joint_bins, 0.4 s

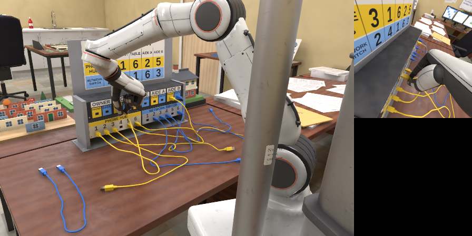R joints -41 26 86 -67 83 105, 645 305 149, 28 13 -95, 41 -91 0, 0, tips 21 54 177, 23 77 179, 9 62 96, -14 58 86, -30 57 77. Torso joints 369. Base. Camera -389 388 508, 90 -26 -36, -27 -96 2

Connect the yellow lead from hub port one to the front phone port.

128 132 122 128 130 125 0 129 135 124 130 122 124 128 128 125 128 128 125 127 129 126 128 128 128 128
